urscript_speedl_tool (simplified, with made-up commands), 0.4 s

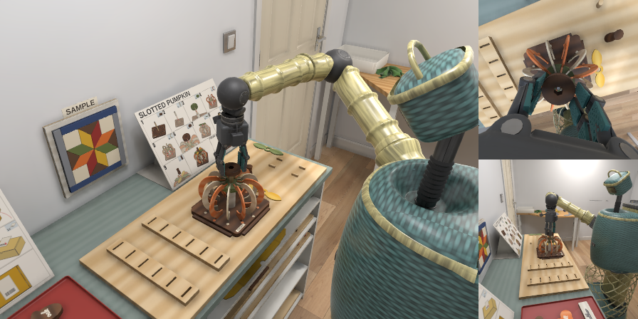R -13 609 907, -1 100 0, 94 1 34, 55. Camera 803, 1 54 84, 100 -2 0

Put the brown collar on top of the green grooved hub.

speedl(in_tool([-0.001, 0.001, 0.034, 0.00, 0.00, 0.00]), a=5)
rq_move(151)
